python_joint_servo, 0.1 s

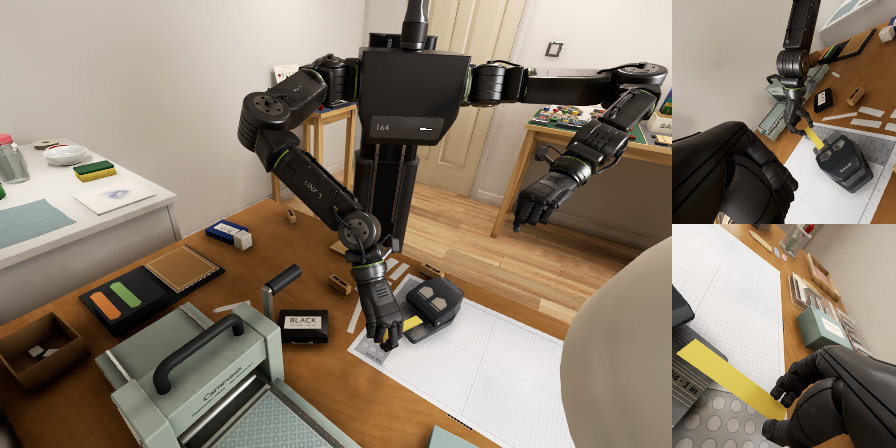R joints 82 29 -112 81 54 -35 49, 607 -94 37, 1 -4 -100, 89 45 0, 18, tips 12 23 105, 20 53 105, 6 55 105, -8 34 54, -18 33 49. L joints 106 67 -117 118 105 -29 -19, 477 169 202, 10 -16 -98, -50 84 -19, 0, tips 18 -37 67, 14 -40 105, 5 -37 63, -9 -34 55, -19 -32 50. Torso joints 689. Base. Camera 999 -198 520, -85 2 -53, 0 100 4
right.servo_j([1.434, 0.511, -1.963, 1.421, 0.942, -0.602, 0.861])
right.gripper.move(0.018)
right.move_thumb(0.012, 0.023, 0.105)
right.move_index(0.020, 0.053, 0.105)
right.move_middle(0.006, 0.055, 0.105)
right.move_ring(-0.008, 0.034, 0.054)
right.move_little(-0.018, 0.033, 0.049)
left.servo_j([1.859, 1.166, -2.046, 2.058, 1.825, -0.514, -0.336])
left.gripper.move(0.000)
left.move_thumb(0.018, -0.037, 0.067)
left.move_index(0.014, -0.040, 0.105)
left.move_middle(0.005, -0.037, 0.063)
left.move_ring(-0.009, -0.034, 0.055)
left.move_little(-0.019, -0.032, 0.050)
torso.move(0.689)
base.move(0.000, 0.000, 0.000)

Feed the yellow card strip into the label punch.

right.servo_j([1.391, 0.494, -1.958, 1.384, 0.899, -0.582, 0.880])
right.gripper.move(0.003)
right.move_thumb(0.013, 0.027, 0.105)
right.move_index(0.020, 0.052, 0.106)
right.move_middle(0.006, 0.053, 0.105)
right.move_ring(-0.008, 0.034, 0.055)
left.servo_j([1.858, 1.166, -2.045, 2.058, 1.827, -0.515, -0.337])
left.move_thumb(0.018, -0.037, 0.068)
left.move_little(-0.019, -0.032, 0.051)
